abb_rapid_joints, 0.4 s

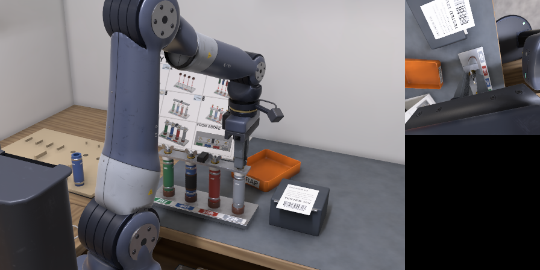R joints 15 17 94 0 69 75, 425 -97 155, 0 0 -100, -100 0 0, 18. Torso joints 456. Camera -504 -400 652, 84 36 -41, 40 -92 1
MoveAbsJ [15.0,16.5,94.4,0.1,69.2,74.8], vmax, fine, tool0;
g_MoveTo 17.9;
Set_torso [456.2];

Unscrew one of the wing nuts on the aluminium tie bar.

MoveAbsJ [15.0,16.5,94.6,0.1,69.0,75.2], vmax, fine, tool0;
g_MoveTo 0.0;
